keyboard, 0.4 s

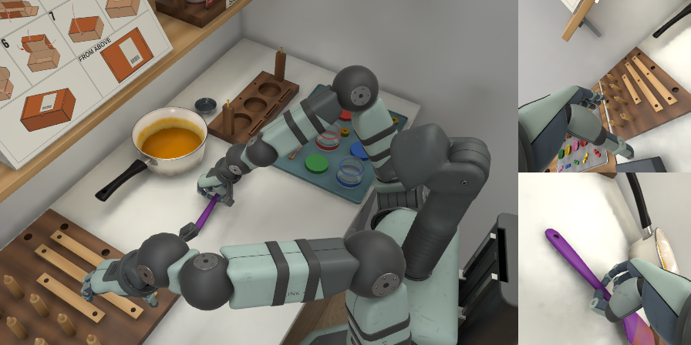R -78 958 739, 16 99 2, -90 14 41, 3, tips 17 27 91, 17 49 92, 6 38 53, -9 36 47. L -194 721 358, 0 100 0, 96 0 -28, 81, tips 13 10 103, 18 -89 104, 3 -89 105, -11 -90 102. Base. Camera 971, 3 76 65, 100 -3 0

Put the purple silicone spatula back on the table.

R> f6 x3
